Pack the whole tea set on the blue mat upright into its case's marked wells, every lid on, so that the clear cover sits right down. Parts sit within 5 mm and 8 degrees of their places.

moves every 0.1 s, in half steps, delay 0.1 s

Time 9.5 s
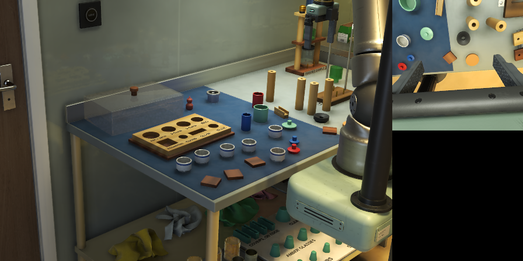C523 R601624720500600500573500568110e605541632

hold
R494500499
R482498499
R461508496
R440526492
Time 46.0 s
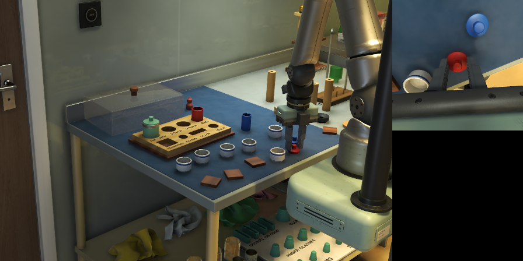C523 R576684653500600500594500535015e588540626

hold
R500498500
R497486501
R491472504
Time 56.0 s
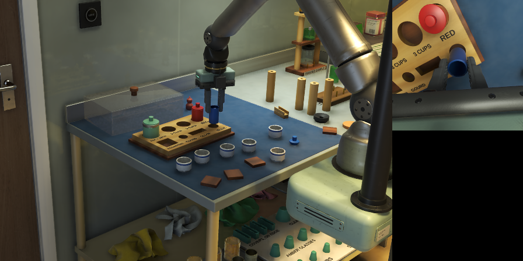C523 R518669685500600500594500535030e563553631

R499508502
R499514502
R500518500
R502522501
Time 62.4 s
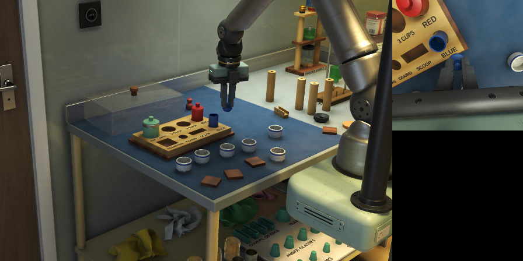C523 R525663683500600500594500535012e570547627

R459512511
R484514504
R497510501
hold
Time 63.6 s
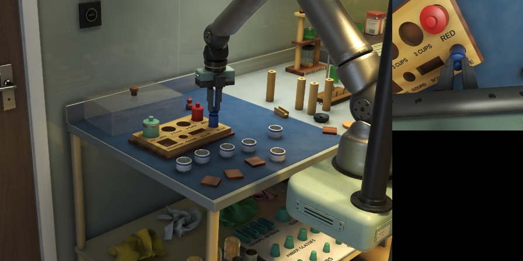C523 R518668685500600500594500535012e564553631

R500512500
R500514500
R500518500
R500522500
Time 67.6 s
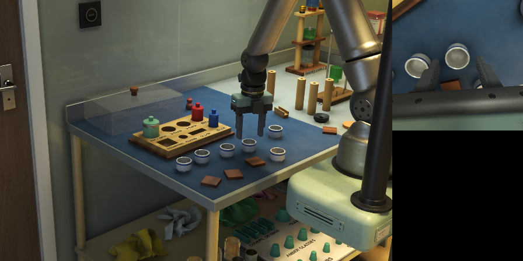C523 R543676655500600500594500535057e574541618

hold
hold
R500514500
R500528500
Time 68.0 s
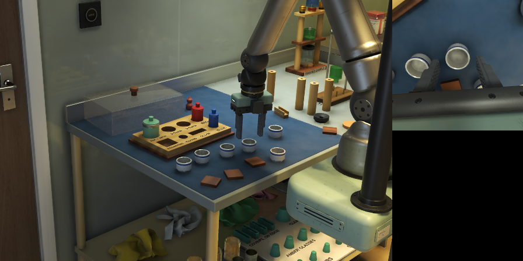C523 R543676655500600500594500535057e574541618

R500528500
R500522500
R500514500
hold
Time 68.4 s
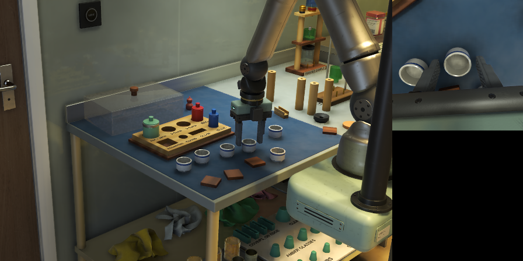C523 R543682655500600500594500535057e571543622

R500500500
R500500500500500500480
hold
hold
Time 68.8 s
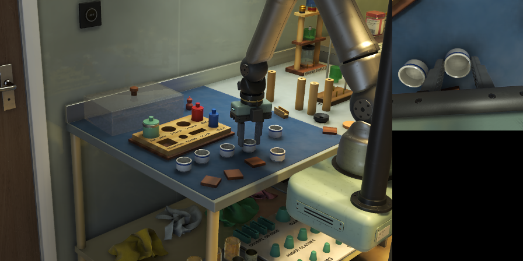C523 R543682655500600500594500535042e571544622

hold
R500498500
R497488501
R488474505500502500500
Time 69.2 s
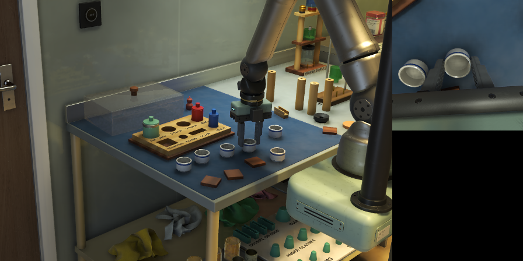C523 R543682655500600500594500535041e571544622

R461466515500506500500
R434464522500508500500
R417470528500510500500
R408476530500512500500
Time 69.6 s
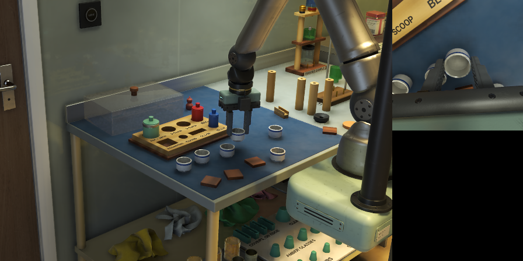C523 R533674659500600500595500530041e570543619

R405482532500512500500
R405486532500510500500
R405490532500510500500
R405494532500512500500
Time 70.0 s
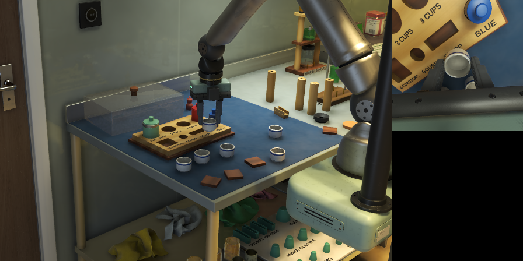C523 R511671666501600500598500522041e560549621

R405496532502512501500
R407500532501510503500
R419506527501508503500
R437512521500508500500
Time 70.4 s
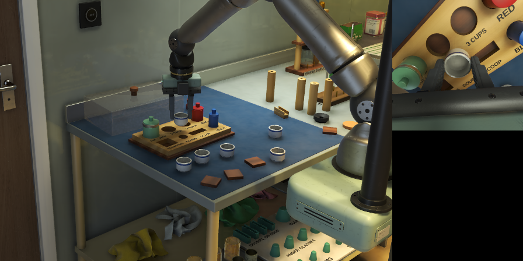C523 R493670673500600500599500514041e549560624

R463516511
R485516505502502501500
R496508502
hold
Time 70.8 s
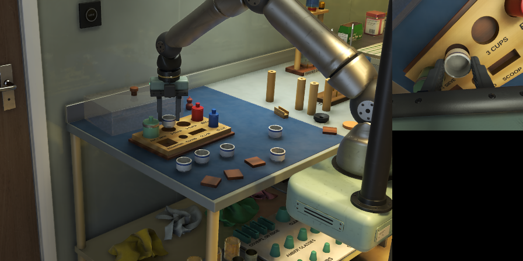C523 R484673676500600500599500510041e543568626

hold
hold
R500508500
R501514503
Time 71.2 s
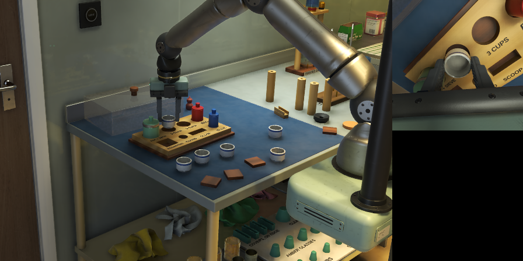C523 R484674676500600500599500510041e543568626

R502518501
R500518500
R500518500
R500516500
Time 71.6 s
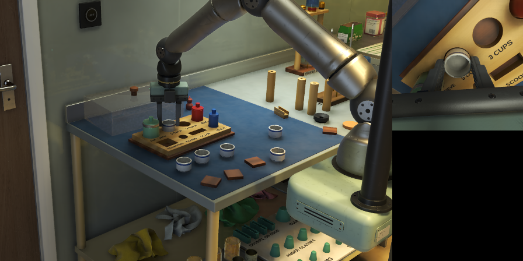C523 R484678676500600500599500510041e542570627

R500510500
R500506500
R500502500
hold
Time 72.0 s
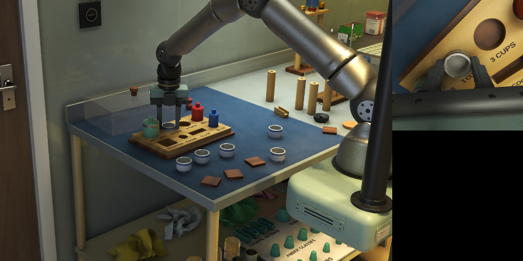C523 R484680676500600500599500510041e541571628

hold
R500502500500500500510
hold
hold
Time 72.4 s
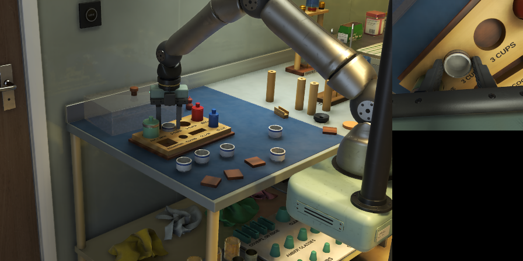C523 R484680676500600500599500510052e541571628

hold
R500492500
R500480500
R500458500
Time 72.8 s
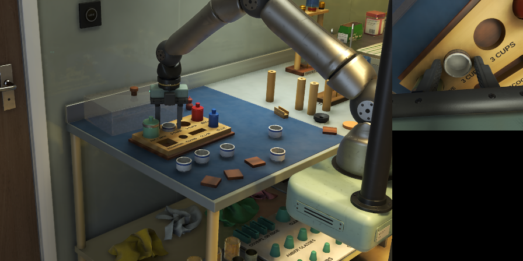C523 R484679676500600500599500510051e542571628

R501436498
R507424488
R518426469
R532438449500500500505
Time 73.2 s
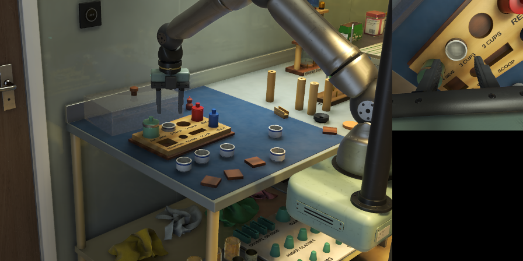C523 R484667675500600500599500510051e545564624

R542456432
R547476423
R550492418
R550506418
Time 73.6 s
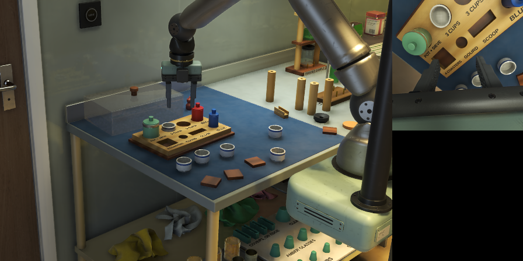C523 R494656659499600501599500510056e554550614

R550520418
R547536423
R542550432
R531560446
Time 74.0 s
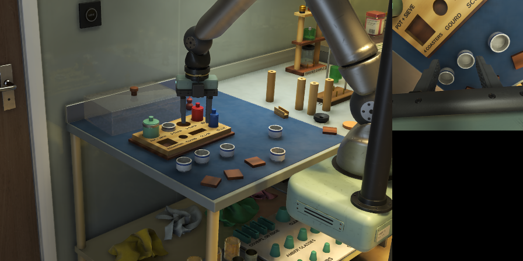C523 R505662641500600501599500510056e561542605

R520562465
R510552483
R506536494
R503520499
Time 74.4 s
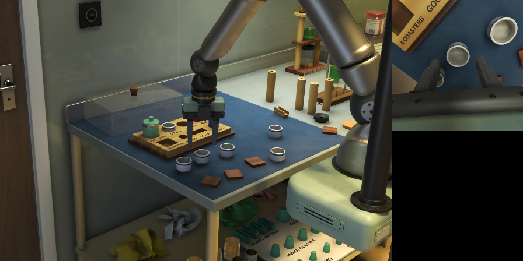C523 R509674634500600500599500510056e558544605

hold
hold
hold
hold
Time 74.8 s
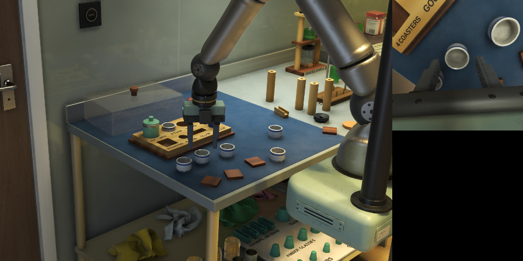C523 R509676634500600500599500510056e556546605

R497514501
R497528501
R498530499
R500522500
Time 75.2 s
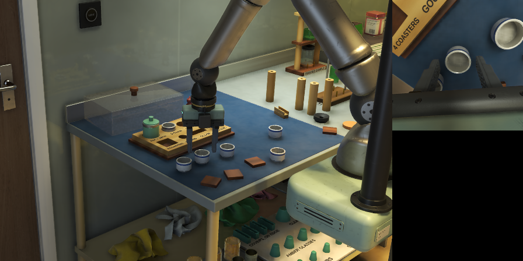C523 R509680634500600500599500510056e554547606

R500512500
R500506500
hold
hold
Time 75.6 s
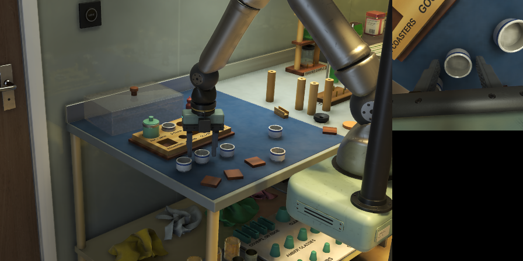C523 R509683634500600500599500510056e552549607

R500500500500500500481
hold
hold
hold
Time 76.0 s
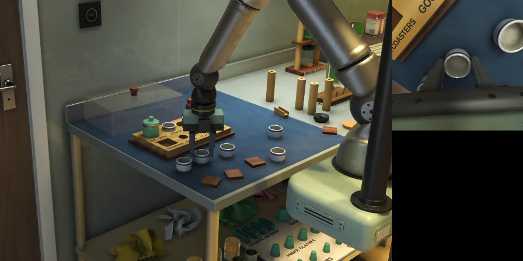C523 R509683634500600500599500510041e552549607

R500498500
R499486502
R496470507
R485454526
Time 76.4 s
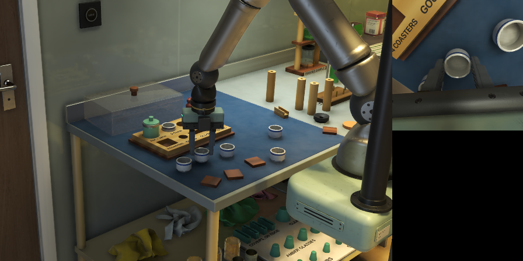C523 R508680634500600500599500510041e553548607

R471444546
R460448565
R453460577
R449470584
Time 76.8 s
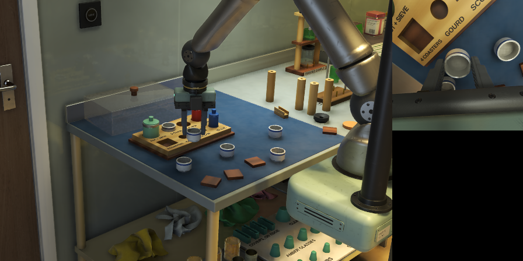C523 R501669646500600500599500510041e556547609

R448478585
R448488585
R449496584
R455508573
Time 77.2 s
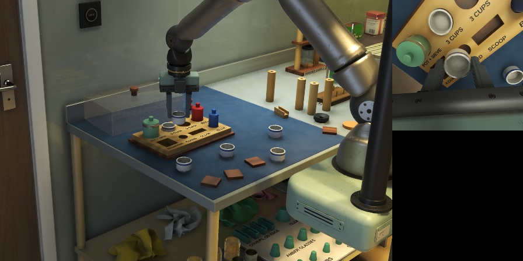C523 R490665665500600500599500510041e550555617

R464520558
R478524534
R490522513
R498512503
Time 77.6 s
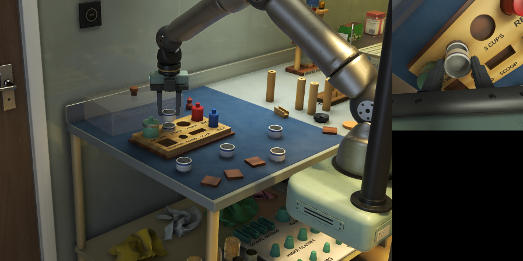C523 R484669676500600500599500510041e544565625

hold
R501500498
hold
R500502500
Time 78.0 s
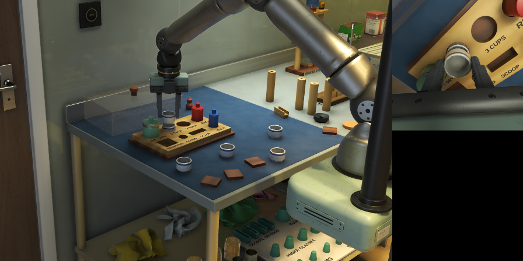C523 R484670676500600500599500510041e544566626

R500506500
R501512498
R501516498
R500516500
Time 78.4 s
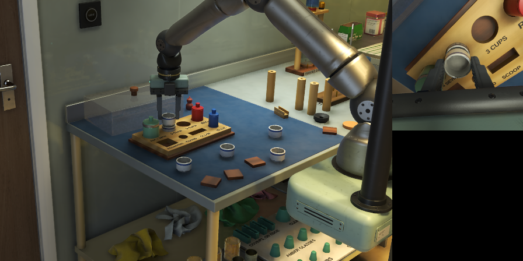C523 R484672676500600500599500510041e544567626

R500510500
R500506500
hold
hold
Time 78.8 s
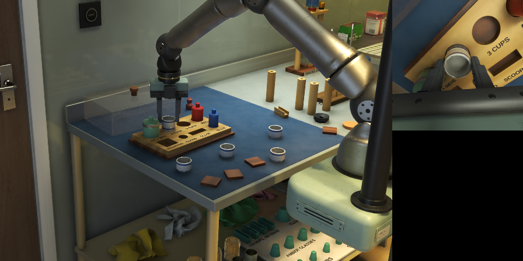C523 R484674676500600500599500510041e543568626

R500502500500500500510
hold
hold
hold
